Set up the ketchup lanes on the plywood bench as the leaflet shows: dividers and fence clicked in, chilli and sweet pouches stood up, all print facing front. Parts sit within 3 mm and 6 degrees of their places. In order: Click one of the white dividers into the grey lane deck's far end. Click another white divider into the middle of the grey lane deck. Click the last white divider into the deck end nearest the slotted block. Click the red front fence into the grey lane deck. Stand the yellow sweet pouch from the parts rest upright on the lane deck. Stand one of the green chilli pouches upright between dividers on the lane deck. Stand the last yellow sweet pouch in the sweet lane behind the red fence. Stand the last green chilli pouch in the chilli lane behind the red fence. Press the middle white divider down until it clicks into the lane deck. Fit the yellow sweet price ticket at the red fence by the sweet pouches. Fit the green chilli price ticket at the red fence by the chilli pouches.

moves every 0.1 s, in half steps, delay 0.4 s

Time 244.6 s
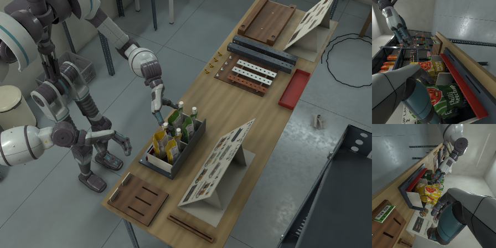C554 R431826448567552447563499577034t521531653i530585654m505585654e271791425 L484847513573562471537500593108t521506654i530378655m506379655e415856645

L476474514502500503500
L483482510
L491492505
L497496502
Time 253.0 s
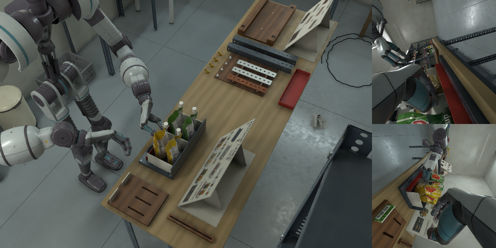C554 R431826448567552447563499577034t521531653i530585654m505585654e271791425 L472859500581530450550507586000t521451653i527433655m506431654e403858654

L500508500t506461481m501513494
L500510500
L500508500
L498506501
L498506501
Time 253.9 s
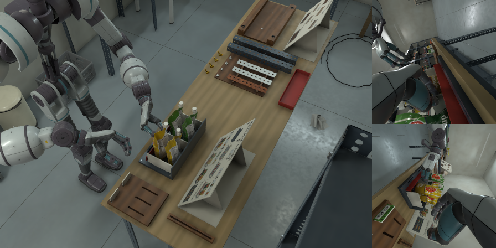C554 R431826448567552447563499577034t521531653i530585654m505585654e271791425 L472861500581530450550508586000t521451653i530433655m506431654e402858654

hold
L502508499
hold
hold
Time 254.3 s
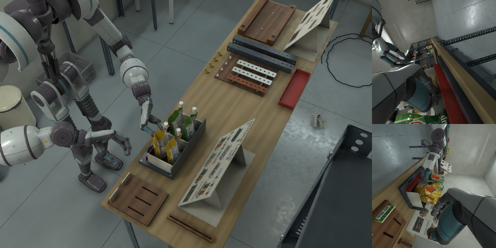C554 R431826448567552447563499577034t521531653i530585654m505585654e271791425 L472861500581529450550508586000t521451653i530433655m506431654e402858654

hold
L502508499503498505500
L503510498
L503510498506500506500
L506512499506500506500
L506512499504500507500
L506514499504500507500t507461480i499527486
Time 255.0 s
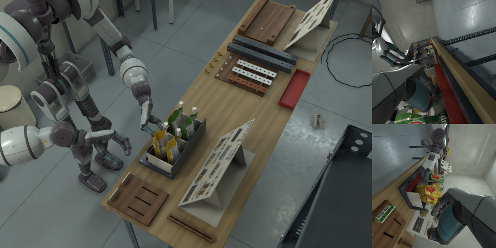C554 R431826448567552447563499577034t521531653i530585654m505585654e271791425 L472861500581531451550508586000t521451653i530433655m506431654e402858654

L508514498504500507500
hold
hold
L507514496
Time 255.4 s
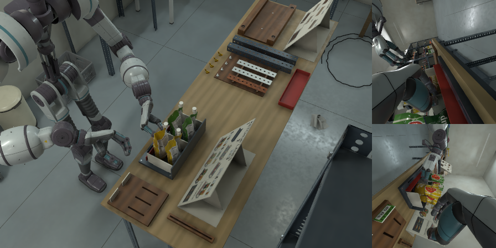C554 R431826448567552447563499577034t521531653i530585654m505585654e271791425 L472861500581533451550508586000t521451653i530433655m506431654e403858653

L509516495505498504500e497504490
Le500502488
L511516496504500507500e505500493
L513518495e508500493
Le509500492
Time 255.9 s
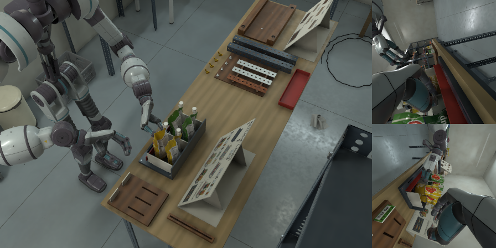C554 R431826448567552447563499577034t521531653i530585654m505585654e271791425 L472861500580535451550508586000t520451653i529433655m506431654e404858653

L515520494505498504500
L517520493506498506500
hold
L505504497500500500500
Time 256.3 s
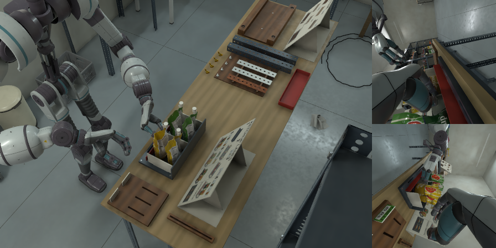C554 R431826448567552446563499577034t521531653i530585654m505585654e271791425 L472861500579537451550508586000t520451653i529433655m506431654e404858652

hold
hold
hold
hold
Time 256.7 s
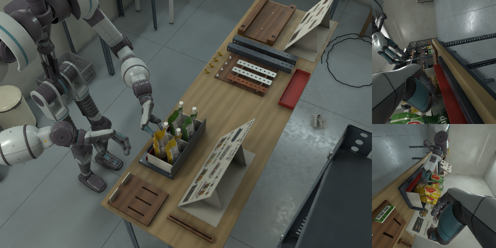C554 R431826448567552446563499577034t521531653i530585654m505585654e271791425 L472861500579538452549508587000t520451652i529433655m506431654e404858651

hold
L503504498t506461481
R502504499 L502504499500500500500
L500504500499500498500
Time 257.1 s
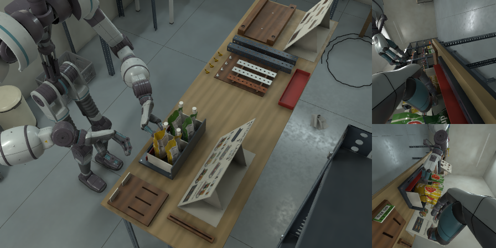C554 R431826448567552446563499577034t521531653i530585654m505585654e271791425 L472861500579537452549508587000t521451653i529433655m506431654e404858652

L499504503499500498500
hold
hold
hold
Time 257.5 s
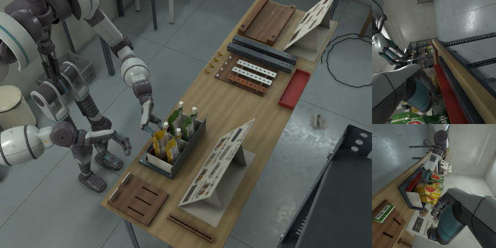C554 R431826448567552446563499577034t521531653i530585654m505585654e271791425 L472861500579537452549508587000t520451653i529433655m506431654e404858652

L498500501499498498500
L498496501498498497500
L498494501
L500490500
L500494500
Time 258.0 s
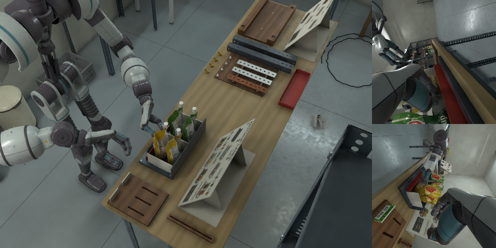C554 R431826448567552447563499577034t521531653i530585654m505585654e271791425 L472861500580536451550508586000t520451653i529433655m506431654e404858653

L500496500
L498498501
hold
hold
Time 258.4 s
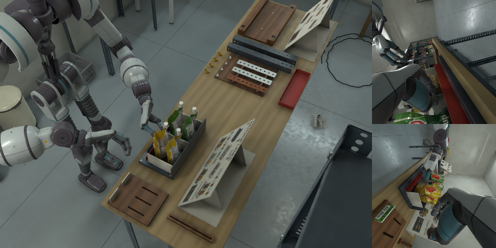C554 R431826448567552447563499577034t521531653i530585654m505585654e271791425 L472860500581534451549508587000t521451653i529433655m506431654e403859652

hold
hold
hold
L498502501
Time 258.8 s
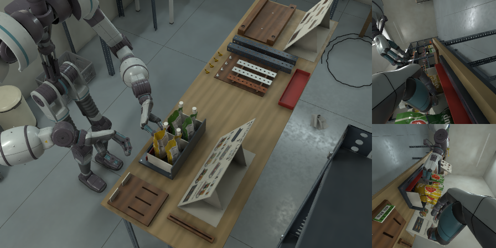C554 R431826448567552447563499577034t521531653i530585654m505585654e271791425 L472859500581534451549508587000t520451653i529433655m506431654e403859652

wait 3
L500506500
L500508500
L502510499t505462481i500527487m500514493
L503510501
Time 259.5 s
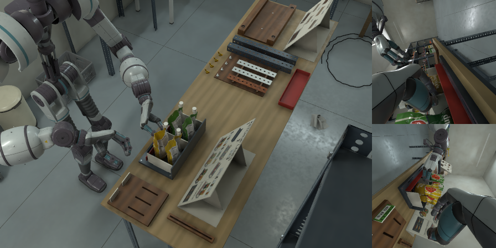C554 R431826448567552447563499577034t521531653i530585654m505585654e271791425 L472859500581534451549508587000t520451653i529433655m506431654e403859652

L503512501501500502500
L503512498
L507514496503500505500
L509516495
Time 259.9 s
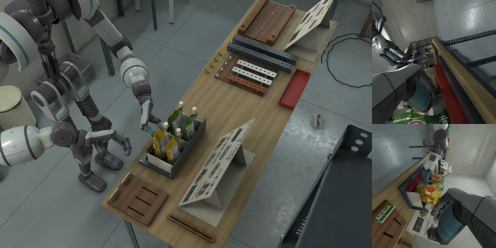C554 R431826448567552447563499577034t521531653i530585654m505585654e271791425 L472861500581534451549508587000t520451653i529433655m505431654e403859652

L511518496506498506500
L515520494506498506500t508462481
L517522493505500509500
L519524494504500507500
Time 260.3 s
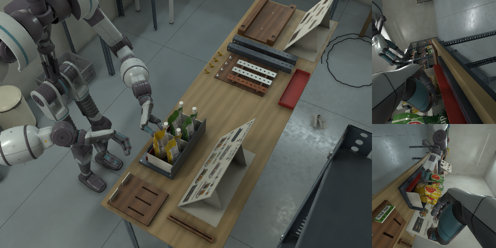C554 R431826448567552446563499577034t521531653i530585654m505585654e271791425 L472861500580535451549508587000t519451652i529433655m505431654e403858653

hold
L517524493505498504500
hold
hold
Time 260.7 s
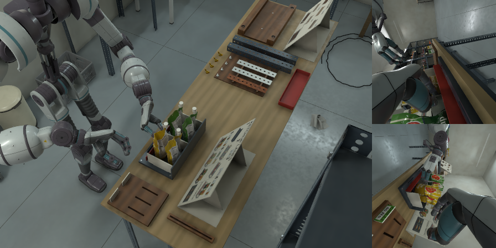C554 R430826448567552446563499577034t521531653i530585654m505585654e271791425 L472862500579538452549508587000t518451652i529433655m504431654e404858652

L513522495502500499500
L508520498500500496500
L504518500497500495500
L503514501498500497500
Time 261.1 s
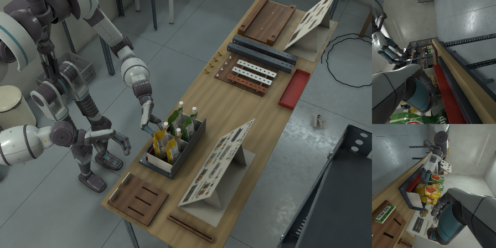C554 R431826448567552446563499577034t521531653i530585654m505585654e271791425 L472862500579539452549508587000t518451652i529433655m504431654e405858651

L503508501501500497500
L503504501
L502502499
L502500499
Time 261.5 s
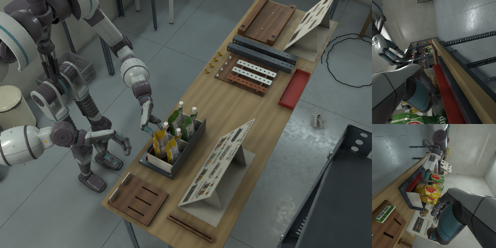C554 R431826448567552447563499577034t521531653i530585654m505585654e271791425 L472862500580535451549508587000t518450652i529433655m504430654e403858653

hold
hold
L501500502
L501498502
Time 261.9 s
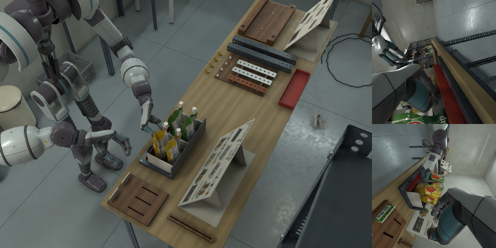C554 R431826448567552447563499577034t521531653i530585654m505585654e271791425 L472862500580534451550507587000t519451652i529433655m504430654e403858653

hold
L500498500
hold
L498500501
L498500501
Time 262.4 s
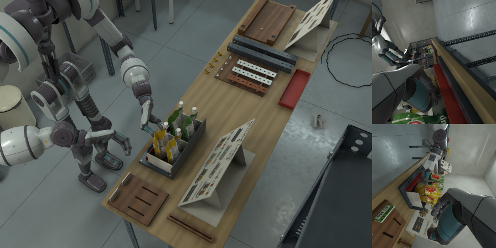C554 R431826448567552447563499577034t521531653i530585654m505585654e271791425 L472861500580534451549507587000t519451652i529433655m505430654e404858653

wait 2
L500498500t506462480
L500496500
L500496500
L500498500
L500498500
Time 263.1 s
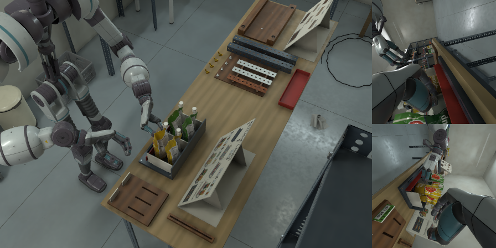C554 R431826448567552447563499577034t521531653i530585654m505585654e271791425 L472861500580534451549507587000t519451652i529433655m505431654e404858653

hold
hold
hold
L500504500e488506495
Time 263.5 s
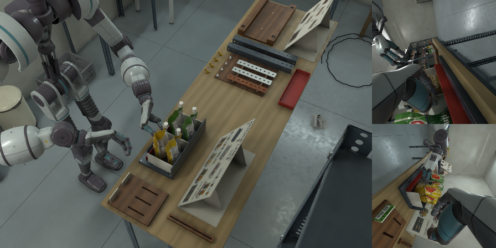C554 R431826448567552447563499577034t521531653i530585654m505585654e271791425 L472860500580534451550507587000t519451652i529433655m505430654e404858653

L500508500e488506495
L500512500e492502498
L503512501e498500501
L504514500501498502500e502500499
L505518497502498503500e503500498
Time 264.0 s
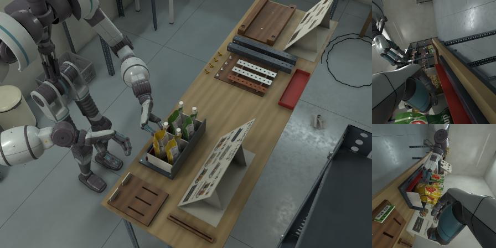C554 R431826448567552447563499577034t521531653i530585654m505585654e271791425 L472860500580534451550507587000t519451652i529433655m505430654e403858652

L510516494502500503500e508500493
L515516494503500505500
L517518493504500507500t508462481m502513494
L518520492507498508500
